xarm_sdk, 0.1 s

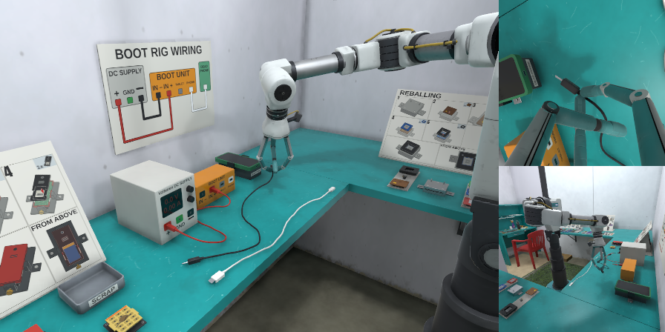R 597 -215 81, 21 -23 -95, -65 69 -32, 30, tips 0 53 155, 6 1 196, -6 0 196. Base. Camera 24 574 487, 60 -71 -38, -76 -65 -1
arm.set_servo_cartesian([596.8, -215.0, 81.1, -161.6, -0.3, -136.7])
arm.set_gripper_position(148)
arm.move_thumb(0.0, 53.0, 154.7)
arm.move_index(5.8, 0.7, 195.6)
arm.move_middle(-5.9, 0.4, 195.7)
base.move(0.0, 0.0, 0.0)

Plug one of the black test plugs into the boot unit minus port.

arm.set_servo_cartesian([591.7, -164.5, 81.8, -162.2, -0.2, -125.6])
arm.set_gripper_position(172)
arm.move_index(-9.7, -2.4, 189.8)
arm.move_middle(9.5, -1.8, 189.9)
base.move(0.0, -0.1, 0.0)
